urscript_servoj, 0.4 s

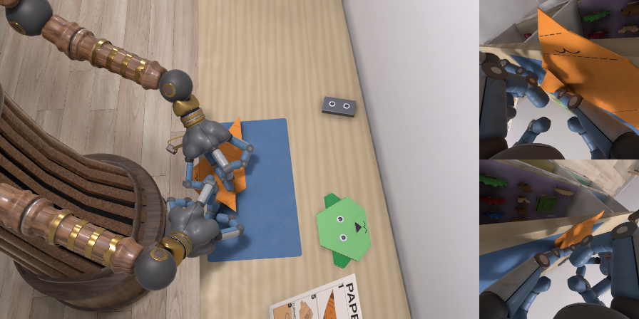R joints 40 -5 -17 90 51 -86 -93, 558 -192 34, 33 71 -62, 26 56 79, 16, tips 0 -1 179, 34 0 132, 0 34 132, -34 0 132. L joints -84 -2 57 85 39 -43 -51, 594 -134 28, 41 -67 -62, -32 53 -79, 15, tips 0 0 179, 34 0 132, 0 -34 132, -34 0 132. Torso joints 560. Base. Camera 677 -626 1077, -5 47 -88, 100 -2 -6
servoj([0.7001, -0.0878, -0.2899, 1.5639, 0.8846, -1.4931, -1.6290]) # right
rq_move(234) # right
set_thumb([0.000, -0.001, 0.179]) # right
set_index([0.034, 0.000, 0.132]) # right
set_middle([0.000, 0.034, 0.132]) # right
set_ring([-0.034, 0.000, 0.132]) # right
servoj([-1.4682, -0.0374, 0.9947, 1.4830, 0.6885, -0.7507, -0.8814]) # left
rq_move(235) # left
set_thumb([0.000, 0.000, 0.179]) # left
set_index([0.034, 0.000, 0.132]) # left
set_middle([0.000, -0.034, 0.132]) # left
set_ring([-0.034, 0.000, 0.132]) # left
set_torso([0.560])
set_base([0.000, 0.000, 0.0000])

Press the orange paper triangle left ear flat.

servoj([0.6820, 0.0252, -0.2977, 1.4079, 0.9238, -1.4476, -1.6536]) # right
rq_move(235) # right
set_index([0.035, 0.000, 0.132]) # right
servoj([-1.4686, -0.0385, 0.9941, 1.4838, 0.6890, -0.7498, -0.8805]) # left
set_thumb([0.000, 0.001, 0.179]) # left
set_middle([0.000, -0.035, 0.132]) # left
